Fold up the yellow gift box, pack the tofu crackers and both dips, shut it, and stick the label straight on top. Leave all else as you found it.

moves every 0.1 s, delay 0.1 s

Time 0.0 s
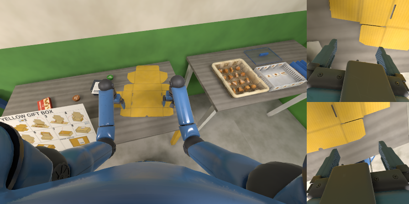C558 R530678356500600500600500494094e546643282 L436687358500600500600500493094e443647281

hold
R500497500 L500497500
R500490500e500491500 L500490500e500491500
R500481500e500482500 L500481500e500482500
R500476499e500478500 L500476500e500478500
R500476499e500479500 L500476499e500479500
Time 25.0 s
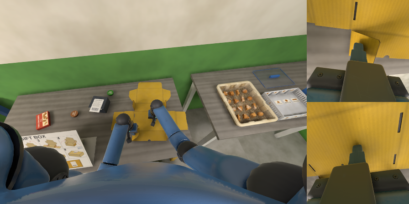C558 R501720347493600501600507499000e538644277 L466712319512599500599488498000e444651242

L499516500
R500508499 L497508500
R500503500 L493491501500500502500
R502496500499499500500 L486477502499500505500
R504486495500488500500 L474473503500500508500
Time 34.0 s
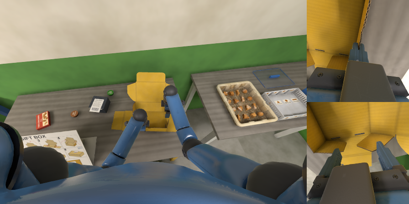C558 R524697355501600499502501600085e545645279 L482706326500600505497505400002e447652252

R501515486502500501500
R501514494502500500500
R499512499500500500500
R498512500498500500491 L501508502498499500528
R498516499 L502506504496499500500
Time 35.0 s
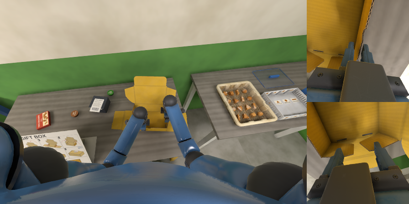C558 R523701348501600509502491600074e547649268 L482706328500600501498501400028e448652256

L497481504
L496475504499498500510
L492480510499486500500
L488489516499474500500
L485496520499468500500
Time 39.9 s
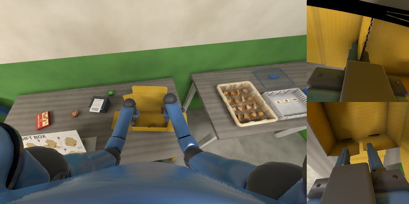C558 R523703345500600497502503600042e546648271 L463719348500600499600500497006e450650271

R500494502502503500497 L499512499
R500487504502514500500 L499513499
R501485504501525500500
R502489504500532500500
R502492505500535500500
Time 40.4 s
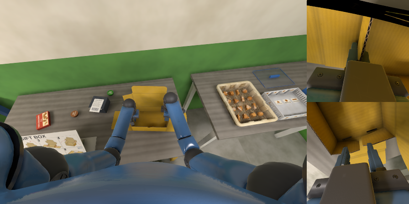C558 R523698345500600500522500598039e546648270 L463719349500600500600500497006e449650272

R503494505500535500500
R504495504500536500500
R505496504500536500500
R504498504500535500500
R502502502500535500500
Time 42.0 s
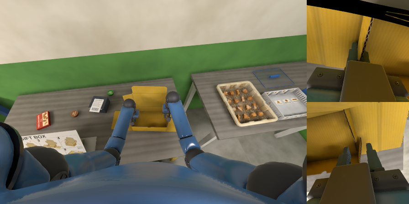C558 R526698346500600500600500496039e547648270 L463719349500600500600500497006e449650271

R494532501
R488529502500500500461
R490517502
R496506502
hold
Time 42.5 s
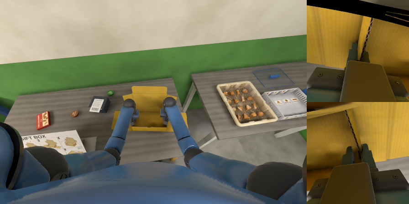C558 R523711346500600500600500496017e546648270 L463719349500600500600500497006e449650271

hold
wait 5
R499501502500500500524
hold
hold
hold
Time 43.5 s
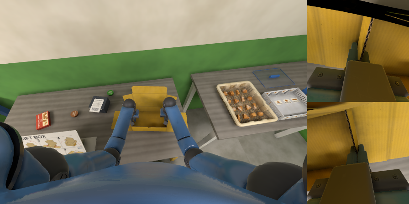C558 R523712346500600500600500496009e546648270 L463719349500600500600500497006e449650271

hold
hold
hold
R500499502
R500496502
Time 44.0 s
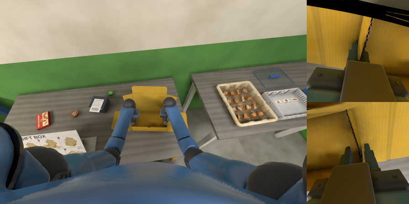C558 R523712346500600500600500496030e546648270 L463719349500600500600500497006e449650271

R500488501
R499479502
R499473502
R503472502499500500470
R523485502
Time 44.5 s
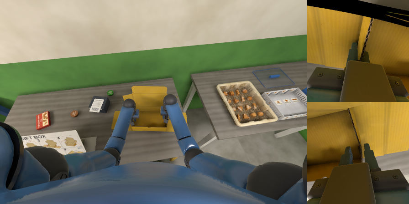C558 R523702346500600501600500496030e546648270 L463719349500600500600500497006e449650271

R544502503
R552517503499500500500
R551525504
R551526504
R552523503
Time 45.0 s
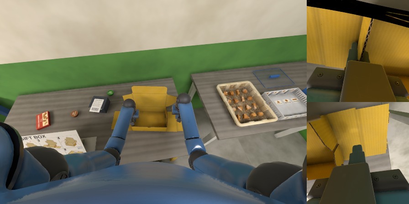C558 R544704347499600500600501496000e551649268 L463719349500600500600500497006e449650271

R552520503
R549518503
R531511503
hold
hold
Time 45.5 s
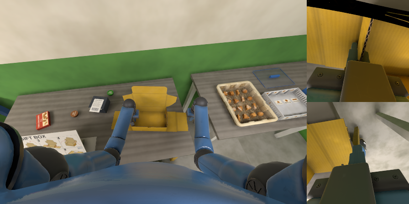C558 R570714347499600500600501496000e557648269 L463719349500600500600500497006e449650271

hold
R499501502
hold
R499502504
hold
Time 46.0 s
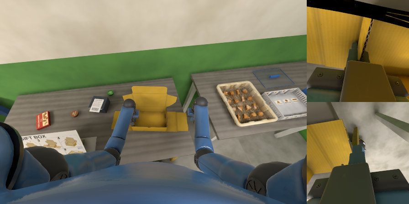C558 R570714347500600500600500496000e558648269 L463719349500600500600500497006e449650271

R499501503
hold
hold
R497511503
R495520503
R494519502
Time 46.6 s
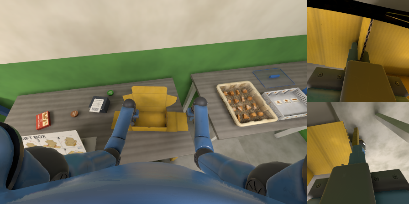C558 R569716348500600500600500496000e557648270 L463719349500600500600500497006e449650271

R494512501
R493506501
R493502502
R495499502
R495496502500499501500
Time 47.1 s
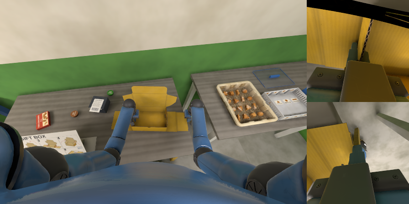C558 R566721348500600500600500496000e557648271 L463719349500600500600500497006e449650271

R494489502500499504500 L498509499
R493484502501500509500 L498507499
R491484503501500518500 L499506500
R490486504502500525500 L500504500
R487490505504501530500
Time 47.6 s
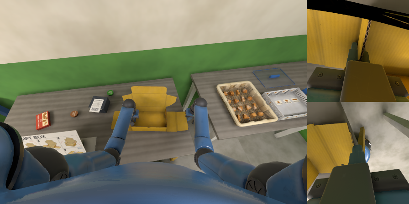C558 R565715348487599501599513497000e559648270 L463719348500600500600500497006e449650270

R485494505505502531500
R482496505505503525500
R481496504506504516510
R482493504507504508509
R483491504507504502500
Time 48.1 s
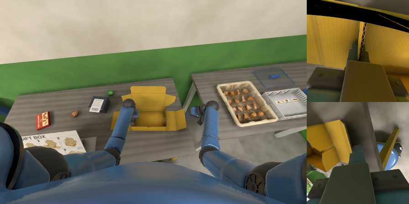C558 R557711350445583511583556497000e563647270 L462719348500600500600500497006e449650270

R489494503505503500500
R496498501
hold
hold
hold
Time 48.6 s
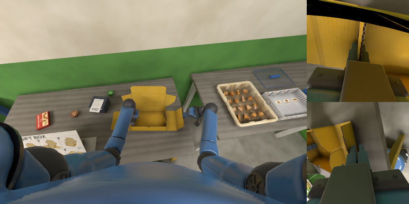C558 R553708351444581519582557498008e561649265 L463719348500600499600500497006e449650270

hold
R511508502496497498492
R521515502493494496500
R519519500491493493500 L500506499
R510520498491494491500 L500507499
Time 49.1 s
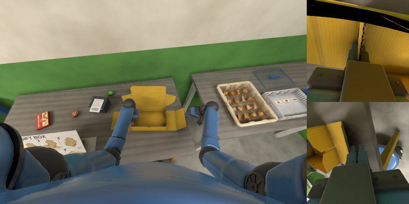C558 R559713352447584510584554499008e563647271 L463719348500600499600500497006e450650271

R497515497494496496500 L500509499
R485508498497498503500 L499510498
R478505500498499507500
R473507502499500508500
R470509504499500505500
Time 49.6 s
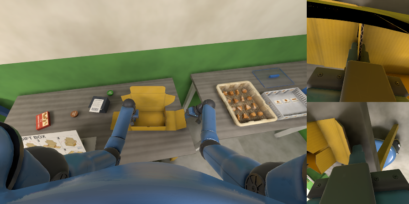C558 R555717352445583500583555500000e564645279 L462720349500600499600500497006e449650272

R476504507500501502500
R486497506502502500500
R494492503504503500500
R496486503506504500500
R495482504508506500500
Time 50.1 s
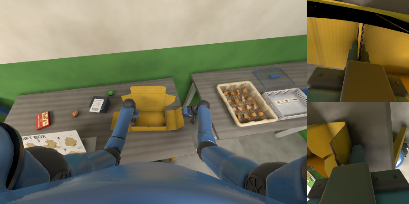C558 R546717353443582505582557499000e562645277 L463720348500600500600500497006e449650271

R492478504511508500500
R491477503512508500500
R493485503508505500500
R497495502
hold
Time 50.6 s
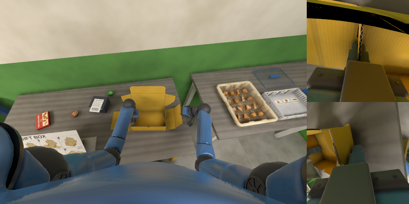C558 R543707354445580525582557500000e558650263 L463720349500600500600500497006e449650271

hold
R497496502500500501530 L499510499
R494490503501501500540 L499511498
R493488503502502499540
R492488502503502498540
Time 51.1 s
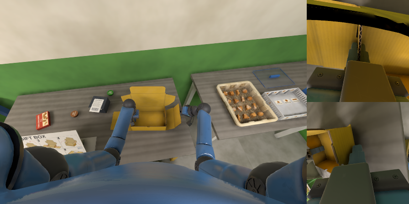C558 R541704354445579526582557500000e557650262 L463720348500600500600500497006e449650271

R488489502505503499540
R482491501505504500540
R478496501504503501531
R475501501504503502500
R474506502505503500500
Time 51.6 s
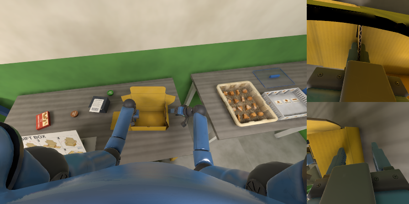C558 R533700354447577536583556500064e555651255 L463720348500600500600500497006e449650271

R473510501505503495500
R468509501504502486500
R464507500503502477500
R473512501502501472500
R486519502501500470500
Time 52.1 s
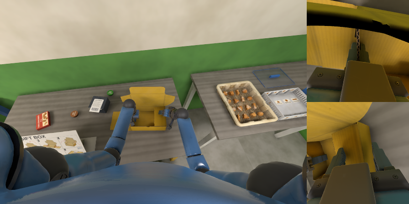C558 R517703354469584545594535499064e552652250 L463720348500600500600500497006e449650271

R496523502500500472500
R502523502500500476486
R515520502499500482500
R525515502499500487460
R519510501500500493460
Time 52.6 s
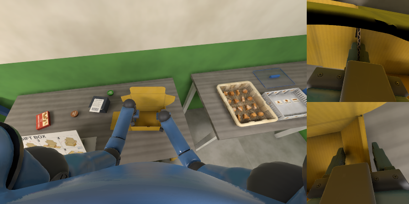C558 R520714354507589545600492499061e548651256 L463720348500600500600500497006e449650271

R508505501500500497460
hold
hold
R501502501
R501504501
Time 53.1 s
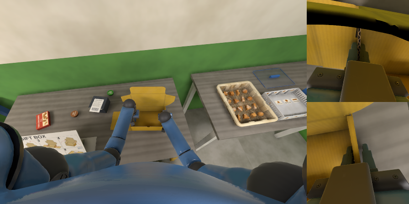C558 R523715354511588545599488500019e549651256 L463720348500600500600500497006e449650271

R503510499
R504516498
R505520497
R505520496
R505519496
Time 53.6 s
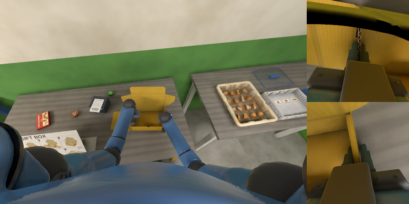C558 R523717355509588546600491499018e549651257 L463720349500600500600500497006e450650272

hold
hold
R505514497500500497510 L498506500499499501524
R504512498 L498502501499497501500
R504511498 L499499501
L501496501
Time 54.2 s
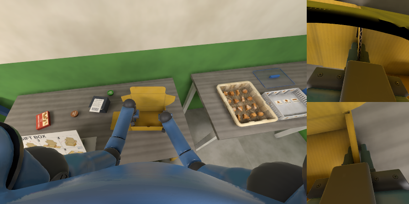C558 R523717354509589545600491499021e549651256 L463720348500600500600500499006e450650271

L499489501
R503509499502499499490 L497483501
L496474501
R502509499502500499500 L496466501
L498463501
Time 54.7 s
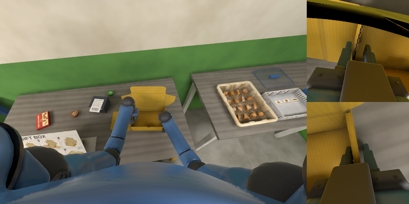C558 R524717354510589544599489500027e549651256 L462712348499600500600501499030e449650270

L496467501500500500470
L477483504
L457500506
L448511505
L446517503
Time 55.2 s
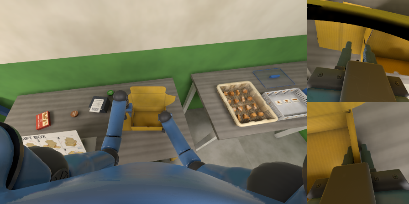C558 R523717354510589543599489500019e549651256 L451699349500600500600500499028e447650271

L447520501
L448522500
L450524503
L455524505
L472515504
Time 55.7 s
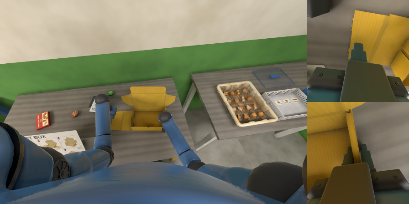C558 R523717354510589544599489500019e549651256 L422710350500600499600500499000e441649273

hold
hold
hold
hold
hold
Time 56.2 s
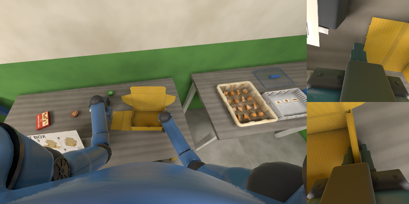C558 R523717354510589544599489500019e549651256 L415714351500600500600500499000e439648275

hold
L500499499
hold
hold
L501503501
L503511502
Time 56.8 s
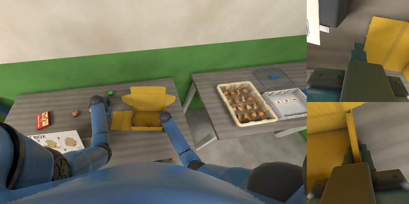C558 R523717354510589544599489500019e549651256 L415713350499600500600501499000e439648275

L504518503
L505517502
L505511501
L507505501
L508501501
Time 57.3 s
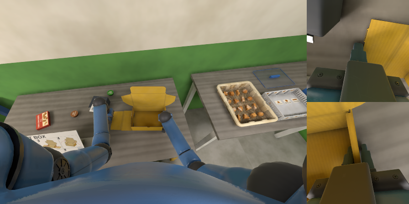C558 R523717354510589544599489500019e549651256 L417720351499600500600501499000e439648276

L506499501
L505496500499500498500
L506490500499500495500
L507485501500500490500
L510485502501500482500
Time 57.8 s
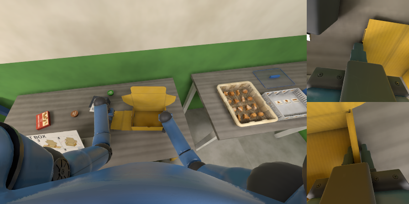C558 R524717354510589544599489500019e549651256 L419718351501600499600499500000e440648276

L512486503502500475500
L515491504503500470500
L517495505504499468500
R500509500 L520497505505498475500
L520497505505497484510
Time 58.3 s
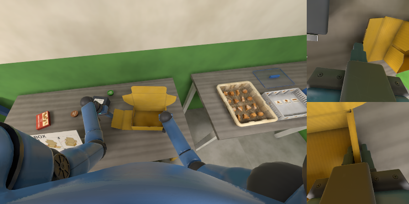C558 R524718354510590543599489499019e549651257 L423711353544590504590456500000e432646280

L519493504506496492509
L516491504507495497500
L510494503
L505499502502499500500
hold
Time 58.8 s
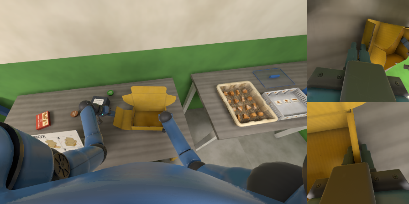C558 R524718354511590543599489499019e549651257 L431708354556581515582443500009e434648276

hold
L502501502500500499500
hold
hold
L489509501497503503492
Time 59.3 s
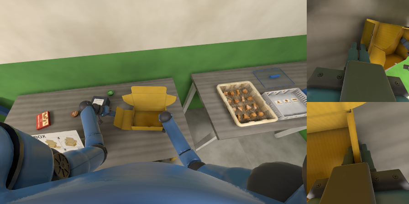C558 R524718354511590543599489499019e549651257 L431708354556581516582443499007e434648275

L479516500493506506500
L481519499491507509500
L490519497491506510500
L503514496494504504500
L514509497497502497500
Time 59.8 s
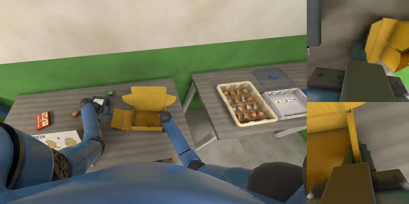C558 R524718353511590543599489499019e549651256 L424715353547588501588453498000e431645282

L521507499498501493500
L527507501498501492500
L530509503499501494500
L523504507500500497500
L513497506501499498500
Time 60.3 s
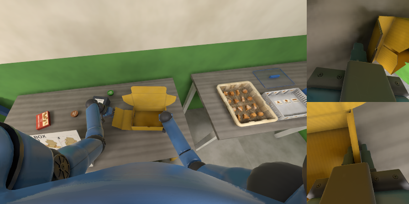C558 R524717354510590543599489499019e549651256 L435718353556583498583444497000e432644285

L506491506503497499500
L503486505506496500500
L504482504509494500500
L507479504511492500500
L508480503511492500500
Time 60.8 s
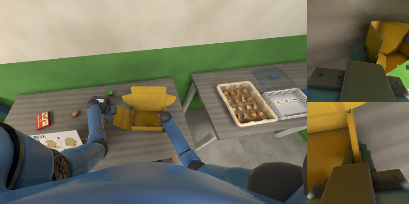C558 R524717354510590543599489499019e549651256 L439712355557582509582443498000e436647278

L506487502507495499500
hold
hold
hold
hold
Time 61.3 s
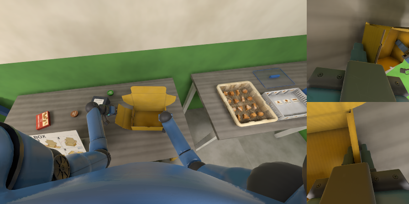C558 R524717354510590543599489499019e549651256 L441706355556580522582443498000e439650270

L501496501501499500530
L503491500502498500540
L505489500502498501540
L507489500503498502540
L512489501504497501540
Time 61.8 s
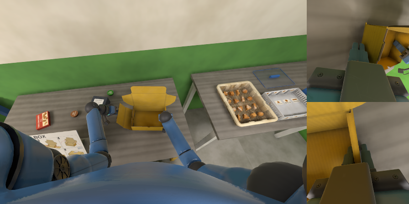C558 R524717354510590543599489500019e549651256 L442703355555580525583444498010e440650267

L517490501505497500540
L521495501505497499500
L524502500504497498500
L525507500504497500500
L527510501505497504500
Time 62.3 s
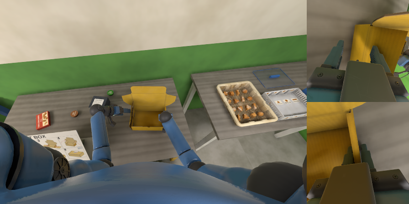C558 R524717354510590543599489500019e549651256 L452699355553577535583444498064e444652258

L532509501505497514500
L536507500504498523500
L526512500503500528500
L512518501501500529500
L503522502500500526500
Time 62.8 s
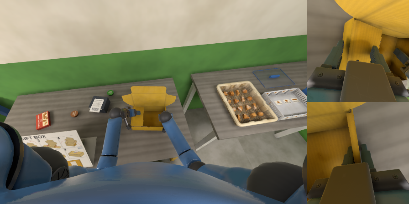C558 R523717354510589543599489500019e549651257 L467704354526586544596472498064e446652249

L497522502501500523485
L485519502501500518500
L475515502500500513460
L480510501499500507460
L492505501500500503460
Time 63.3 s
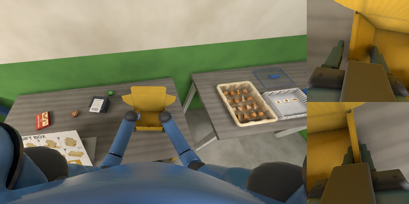C558 R523717354510589543599489500019e549651256 L462714354492589545599510498056e446652252

L495503501500500502469
hold
L496505501
L500507501
L499513500
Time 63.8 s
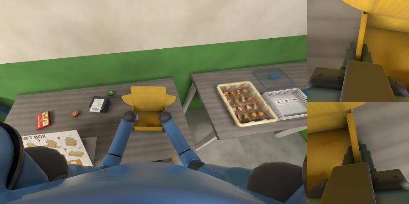C558 R524717354510589544599489500019e549651257 L461714355492589545599510497016e447652252

L498519498
L497521497
L497520496498500503505
hold
hold
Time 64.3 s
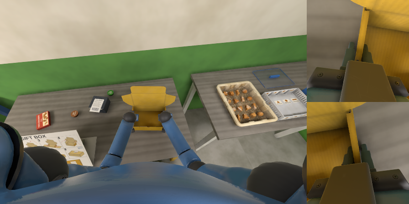C558 R523718354510589544599489500019e549651257 L460717355492589546600510498017e446652252

L498516497
hold
hold
hold
hold
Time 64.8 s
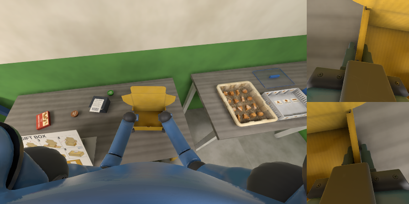C558 R523717354510589544599489500019e549651257 L460717355492589545599510498017e446652253

R502509501502500499523 L498514497500500503525
R501503502 L498506499
R499498504502501499500 L499498501500499503500
R497494505 L501493502
R495490503501500500500 L504489502500500502500
